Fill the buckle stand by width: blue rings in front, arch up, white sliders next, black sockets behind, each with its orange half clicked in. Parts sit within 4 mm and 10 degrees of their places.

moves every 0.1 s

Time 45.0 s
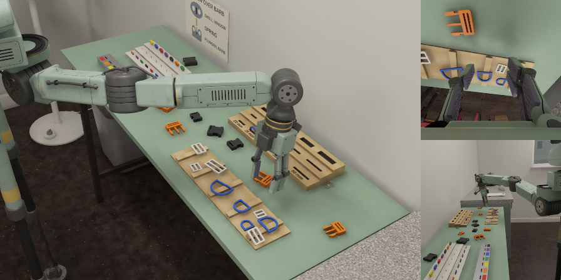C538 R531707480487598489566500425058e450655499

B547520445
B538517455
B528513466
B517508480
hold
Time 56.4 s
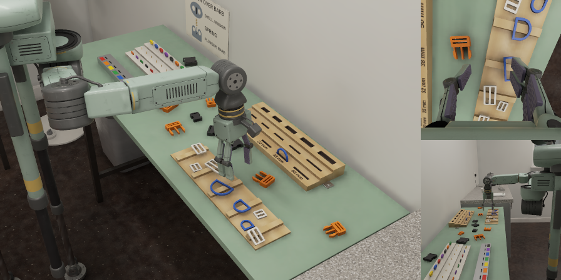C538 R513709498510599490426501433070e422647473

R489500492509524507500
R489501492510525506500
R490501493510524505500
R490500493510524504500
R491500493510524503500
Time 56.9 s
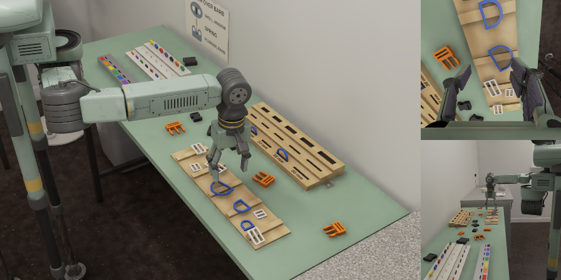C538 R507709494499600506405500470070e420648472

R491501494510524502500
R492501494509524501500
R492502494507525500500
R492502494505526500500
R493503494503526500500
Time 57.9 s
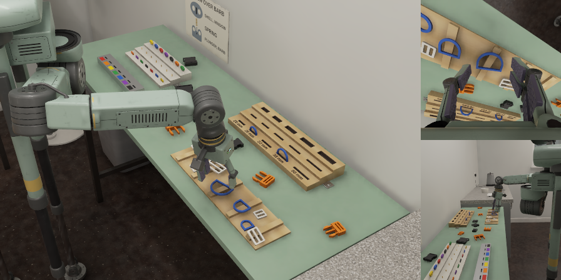C538 R501711489511598518415500552070e404648469

R499503499500512500500
R500502500500509500500
R500501500500505500500
R500501500500502500500
hold
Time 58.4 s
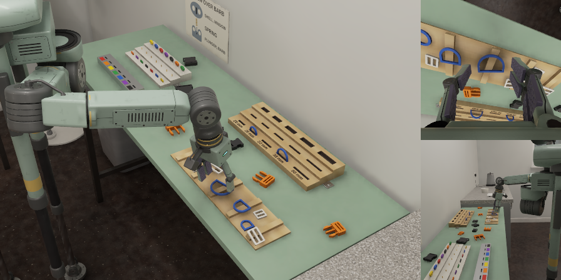C538 R500712489513598516423500564070e403646469

R500500500
R500501500
R499508499
R499515499
R499517499
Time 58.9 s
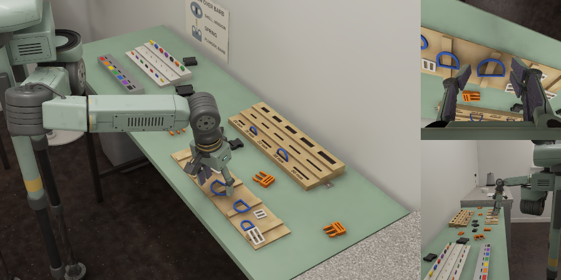C538 R500716488513598516423500564070e402647468

R499513500
R499509500
R500506499
hold
hold
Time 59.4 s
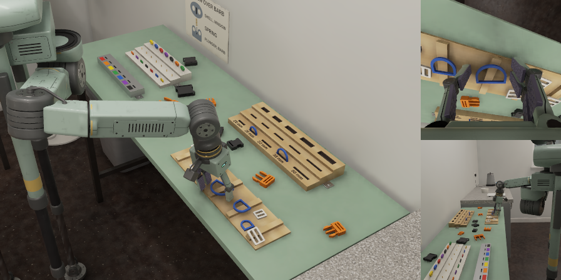C538 R500720488513598516423500564070e403649468

hold
R500500500500500500480
hold
hold
hold
hold
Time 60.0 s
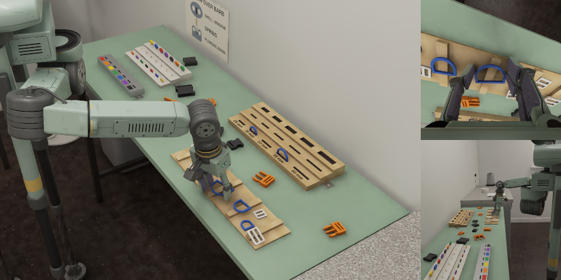C538 R500720488513598516423500564056e403649468

hold
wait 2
R500493500500498500500
R500487500500495500500
R501486500500488500500
R503491501500482500500
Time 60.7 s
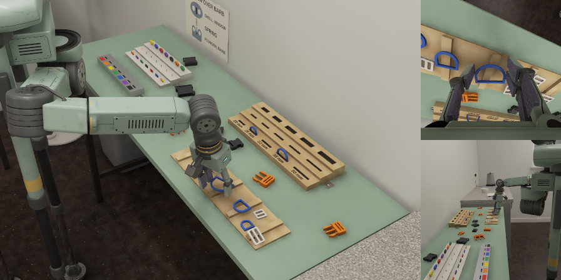C538 R500716488512598517418500557056e403649468

R505493503500477500500
R507494503500474500500
R509494503500472500500
R511495503499472500500
R512495504496472500500
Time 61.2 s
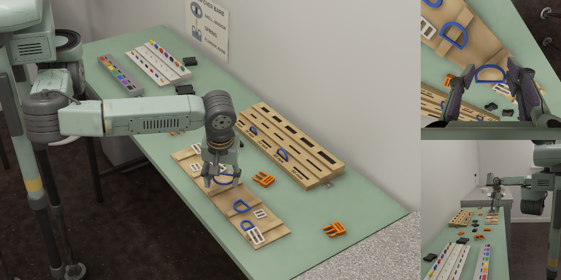C538 R504713490503598520401500516056e412652469

R512495503493473500500
R513496503491474500500
R514497503490475499500
R514497504489475497500
R515497503489474496500
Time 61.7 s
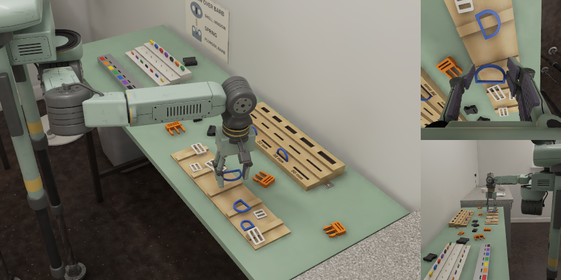C538 R511711491498600505405500469056e423649472

R515497503490475495500
R516498503490475494500
R516498504490475493500
R517498505491475492500
R517498505491476491500
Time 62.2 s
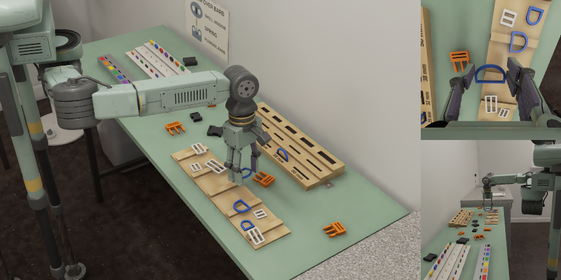C538 R519709493510599489428500431056e426647474

R517498504492476490500
R517498504493476489500
R518499504494476489500e491511493
R519499506494476487500e489514492
R519499506495476486500
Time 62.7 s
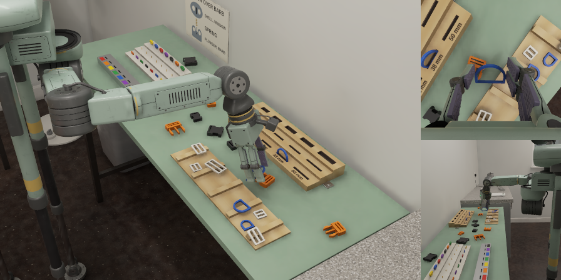C538 R527709495532594486460500408056e422651472

R518499505496476486500
R518498505497476486500
R518499506499477485500
R518499506500477485500
R518500506501477485500
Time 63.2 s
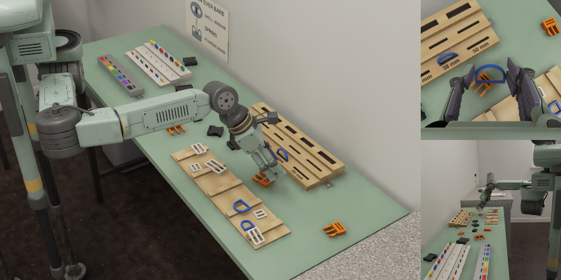C538 R536708499557582500501500400056e416662467

R518500506503477484500
R517500506504478484500
R517500506505478484500
R516500506506478484500
R517502506508479483500
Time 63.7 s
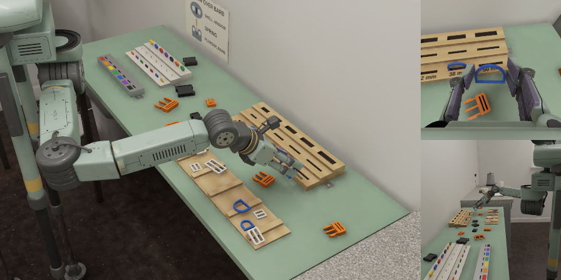C538 R546708502572561535543500410056e414685466

R517502506509487481500
R516503506511495481500
R513503505511500482500
R509503503509500485500
R505503502506500489500
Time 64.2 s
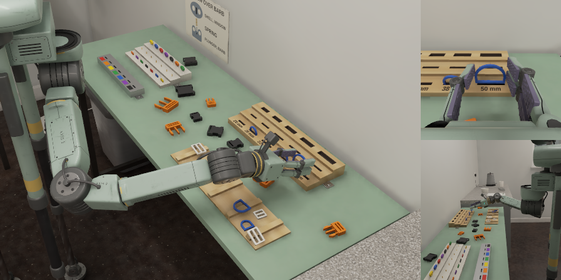C538 R553709505580532551553500415056e415710473

R502503501505500492500
R501503501503500495500
R500501500
hold
hold
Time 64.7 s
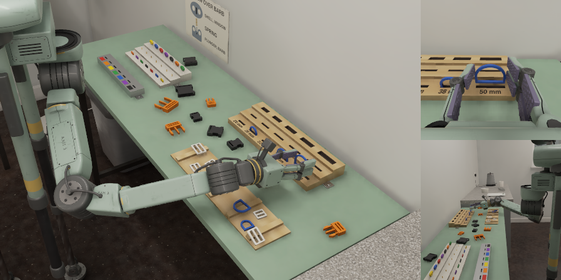C538 R554710505583520552554500416056e415718477

hold
hold
R500502500
R501503500
R501505500
R501505500499500501500
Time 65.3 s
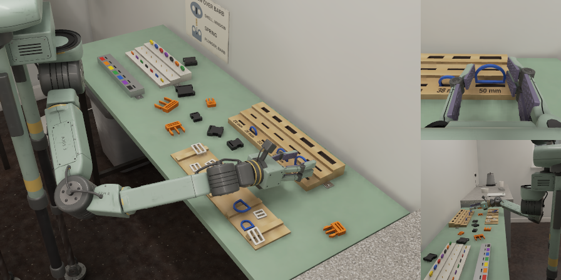C538 R554712505583521552554500416056e415718477

R500505499
R500504499
R500504500
R500503501
R500502500
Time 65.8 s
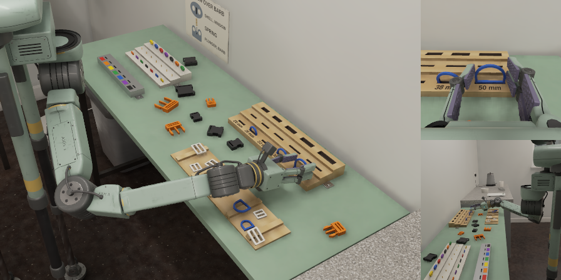C538 R554714505582522552554499416056e415718477

R500503500
R500504500
R500504500
R500504500
R500504500
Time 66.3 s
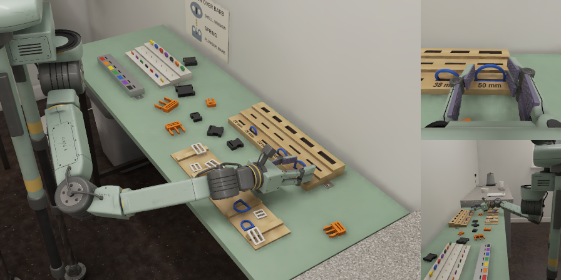C538 R554715505582522552554499416056e415719478

R500503500
hold
hold
R500500500500500500510
hold
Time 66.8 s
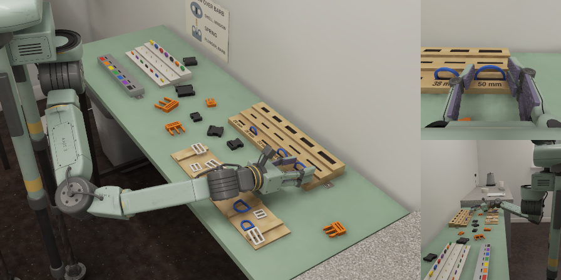C538 R554716505582522552554499416060e415720478

hold
hold
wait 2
R493495496
R488491493499498501500
R486489491496493505500
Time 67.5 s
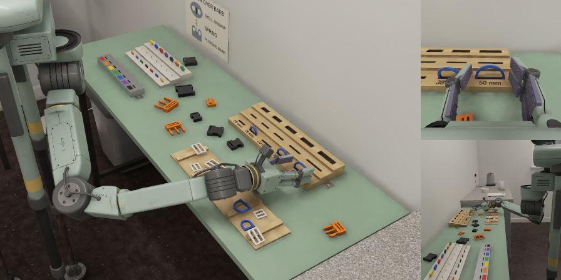C538 R553715504582522552554499416066e413719477

R489492491493487509468
R488492489490483512500
R486494486489481513500
R483494482487480513500
R482496481486480512500
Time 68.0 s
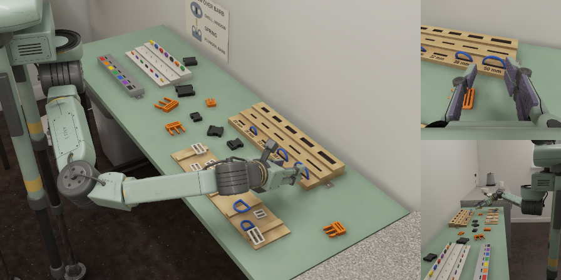C538 R545711497558546567576499435045e422701472

R482496479485480511500
R482497478484480510500
R481498477484480509500
R481499477483480508500
R481500476482480507500
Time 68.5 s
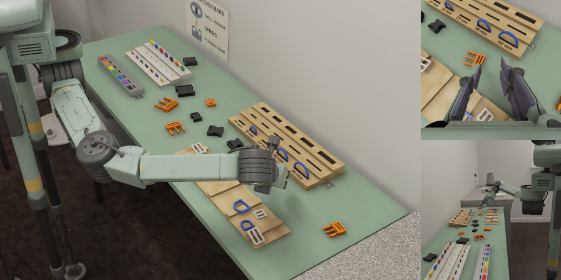C538 R535709485525571565594499466034e436681474

R481501475481480506500
R481501475481480504500
R482502475481480503500
R482502475481480501500
R483503476481480500500
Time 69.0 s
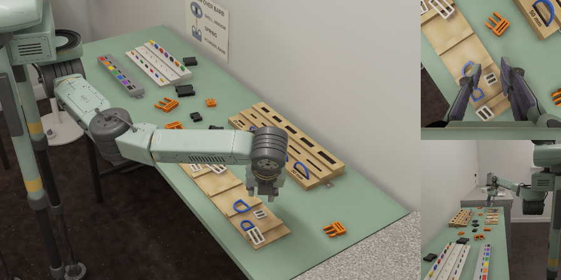C538 R526709473501590543600499500034e442669478

R484503478481480499500
R485504480482480498500
R488505482483481497500
R490505485485483496500
R493505490487486496500
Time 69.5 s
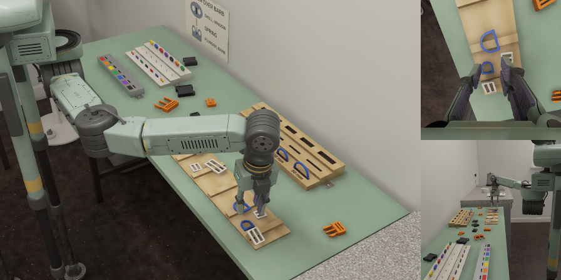C538 R519711463495599513594500534034e435665474

R496505493490488496500
R498505496492491496500
R499504498495493497500
hold
R500500500499499500500
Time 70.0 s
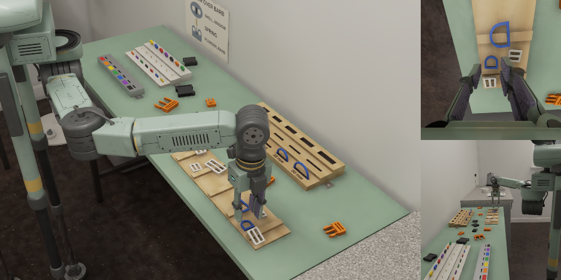C538 R518713461500600501588500547034e429665471

hold
R500500500
R500502500
R500508500
R500515500
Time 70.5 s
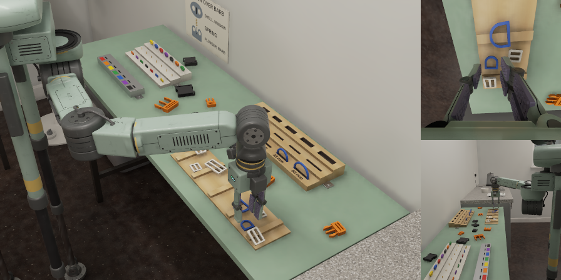C538 R518714461500600500588500547034e429665471

R500517500
R500514501
R500509501
R500505500
hold
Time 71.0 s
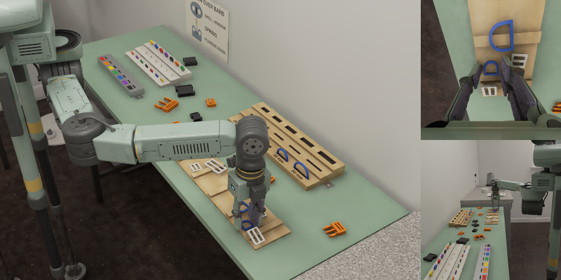C538 R518720461500600500588500547034e428668471

R500501500
R500500500500500500486
hold
hold
hold
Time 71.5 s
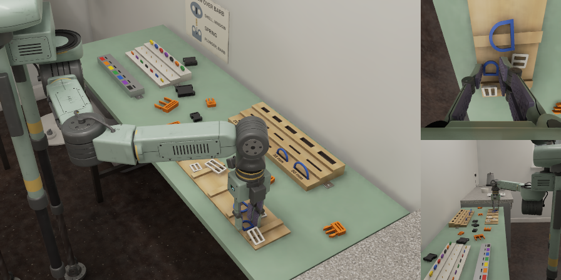C538 R518720461500600500588500547029e428668471

hold
hold
hold
hold
R500491502
R500482505
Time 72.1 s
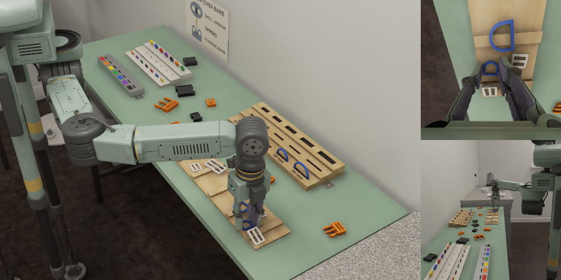C538 R518719462500600500588500547028e428668471

R497479515500503500500
R495483525500508500500
R494489528500516500500
R494493527500523500500
R494498525501527500500
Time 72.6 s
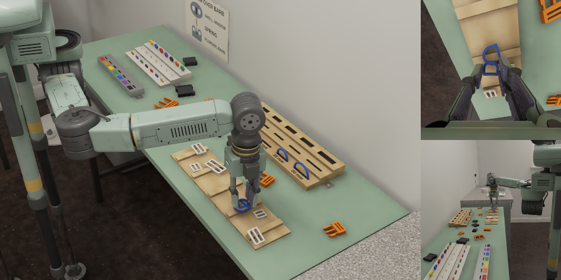C538 R515712473500600499596500528028e426663470

R495499524501527500500
R496500522501527500500
R496500522501527501500
R495501521501527501500
R495502521500528500500
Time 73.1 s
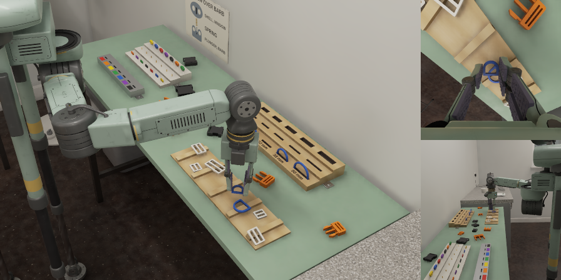C538 R513712484500600500598500480028e424662470

R496502519500527500500
R497503518500527500500
R497504516500527500500
R497504515500527500500
R497504512501525500500
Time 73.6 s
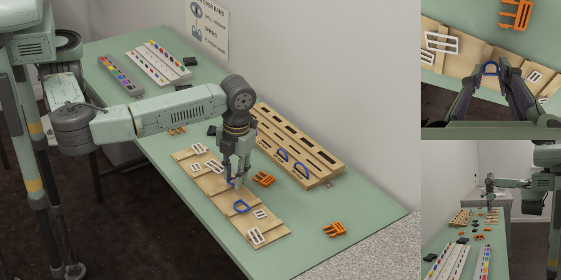C538 R511713493500600500578500438028e424661470

R498505510501523500500
R498506506500520500500
R499506504500516500500
R500508502500510500500
R500510501500505500510
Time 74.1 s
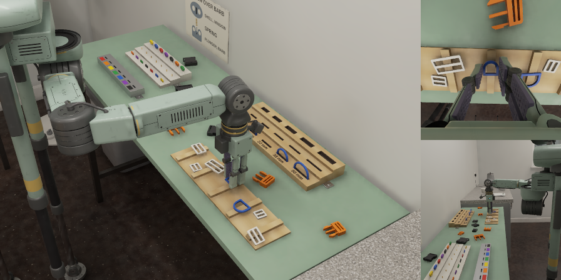C538 R510716496500600500555500416028e424661470

R500508500
hold
hold
hold
hold
R500493500
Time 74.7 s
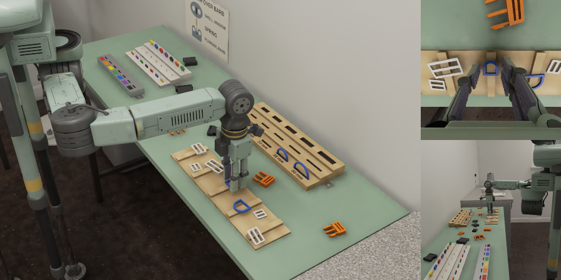C538 R510718496500600500553500415038e424661470

R500486500500500501500
R503482502497500505500
R507484504494500509500
R509489506493500510500
R508495505494500509500
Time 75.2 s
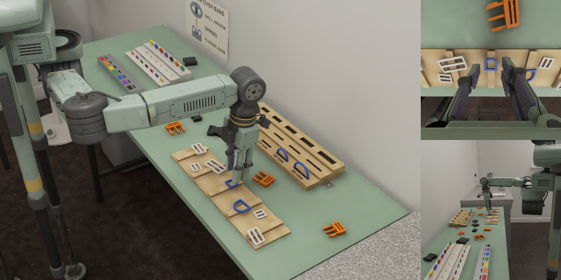C538 R512711498490599494553500415038e432655475

R505500503495500507500
R503503502497500505500
R501503500498500503500
R501501500
hold
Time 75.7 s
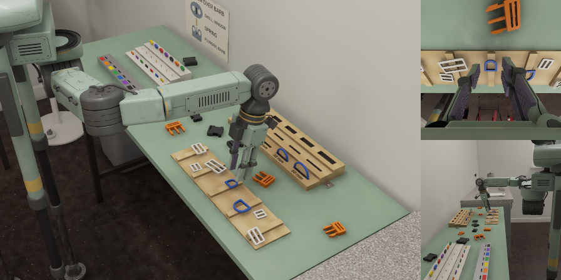C538 R514712499482598489553500415038e438654478

hold
R500508500499500501500
R500516501499501502500
R501518501499501502500
R501514501
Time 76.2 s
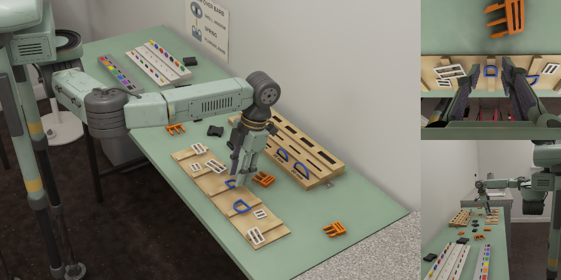C538 R514717499480597488552500415038e440656479

R500509500499500501500
R500506500
R500502500500500500500
R500501500
hold
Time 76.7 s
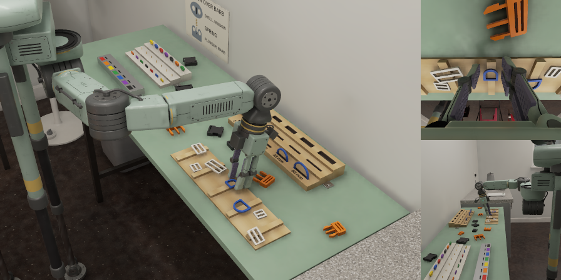C538 R514719499479597487552500415038e441658479

R500500500500500500482
hold
hold
hold
hold
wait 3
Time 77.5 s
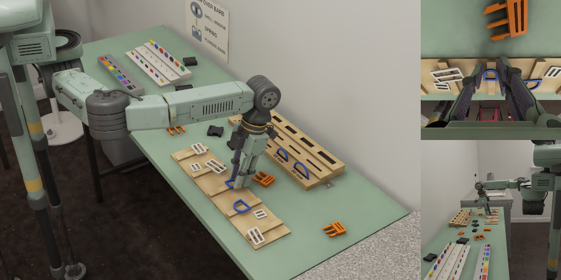C538 R514719499479597487552500415028e441658479

hold
R500500500500500500492
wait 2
R500493500501500499500
R501486502502501496500
R501483507505503491500
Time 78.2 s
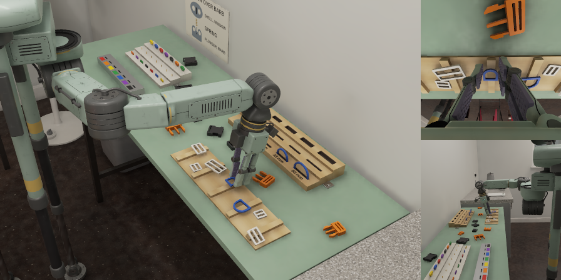C538 R514717499482598489552500415027e439656478

R501486513508505486500
R501489521511507481500
R502491529511507479500
R502492536511507478500
R503493542511507476500e469520485
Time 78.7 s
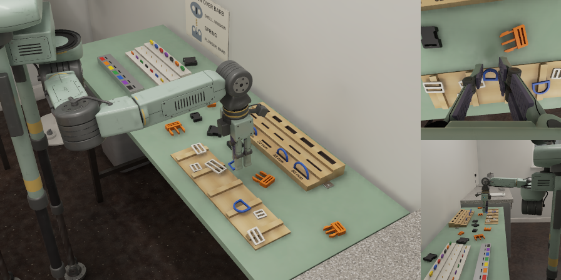C538 R515711511513599505542499409027e425659471

R502494545511505476500
R502496547511503476500
R502497549511501476500
R503498549511500475500
R503499548511498475500
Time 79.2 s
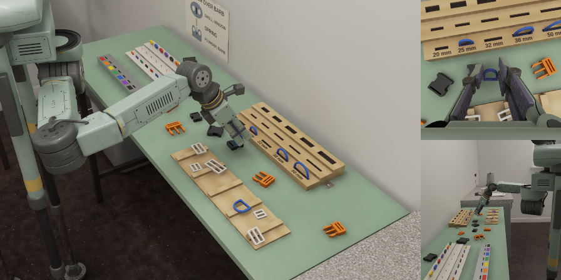C538 R516709535553582521537499407027e414672466

R503500548511496475500
R503501545511494476500
R504502541511493477500
R503503534511492479500
R502503528510492480500
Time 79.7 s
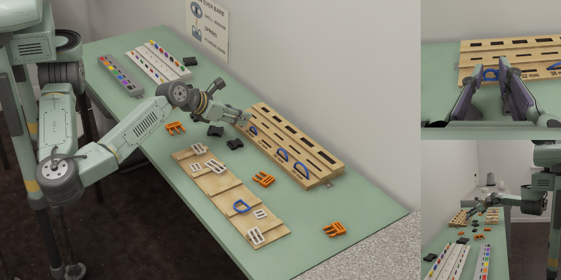C538 R518709557577549540546501411027e409698468

R500504519508494484500
R498505514507495487500
R498505508506496490500
R497504504505498493500
R498503502503499496500
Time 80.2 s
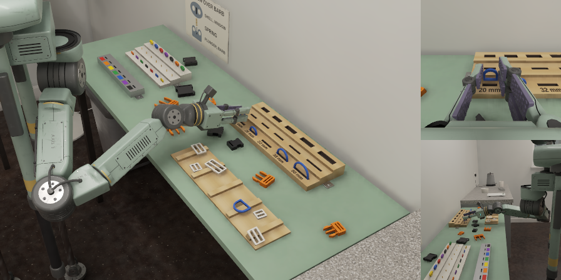C538 R517711563582526551553500415027e400716474

R499501501
hold
hold
hold
R500502500
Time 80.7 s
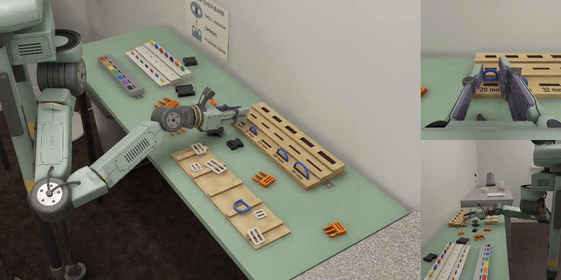C538 R517711563582524552553500415027e400718474

R500504500499500500500
R500505499
R500505499
R500504499
R500504500
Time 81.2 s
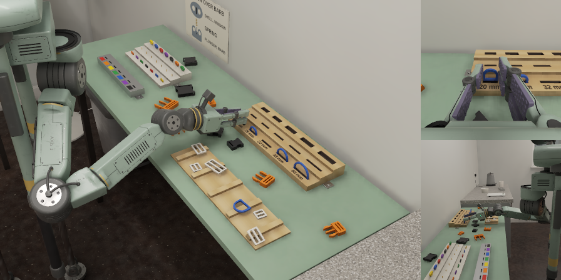C538 R517713563582524552553500415027e399718475

R500503500
R500503500
R500503500
R500503500
R500503500
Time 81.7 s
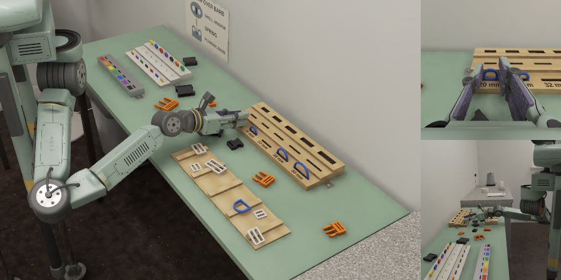C538 R517715563582524552553500415027e398719475

R500503500
hold
hold
hold
R500500500500500500510
hold
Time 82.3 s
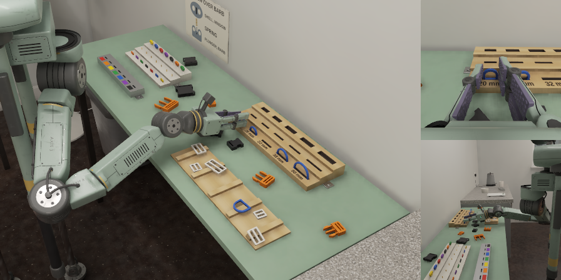C538 R517716563582524552553500415029e398720475

hold
hold
hold
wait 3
R494495496499500501500
R489490492498500503500
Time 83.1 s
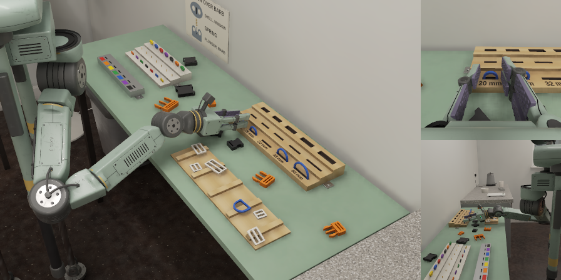C538 R516715563582525552553500415037e397719475

R490489486495500509500e501455479
R494492482491500515515e513431475
R497493476488501520500
R496494471487504521500
R496495469489511520500
